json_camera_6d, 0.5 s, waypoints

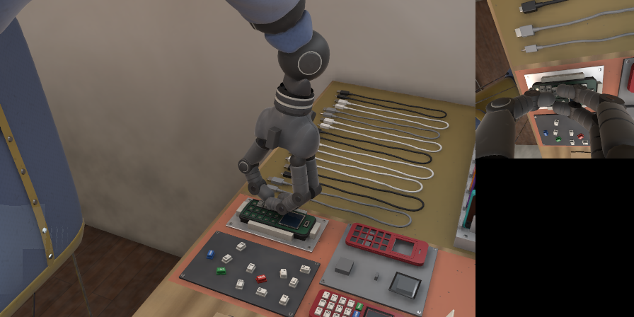R 59 76 923, -15 87 47, 79 39 -47, 0, tips 0 -11 159, 15 12 161, -15 7 159. Camera 573, 1 -86 -52
{"arm": {"position": [0.059, 0.076, 0.923], "rotation": [0.595, -0.298, 0.746, 0.790, 0.389, -0.475], "gripper": 0.000, "thumb": [0.000, -0.011, 0.159], "index": [0.015, 0.012, 0.161], "middle": [-0.015, 0.007, 0.159]}}

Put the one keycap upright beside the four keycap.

{"arm": {"position": [0.058, 0.079, 0.927], "rotation": [0.595, -0.286, 0.751, 0.779, 0.434, -0.452], "gripper": 0.000, "thumb": [0.000, -0.009, 0.158], "index": [0.015, 0.008, 0.159], "middle": [-0.015, 0.007, 0.160]}}
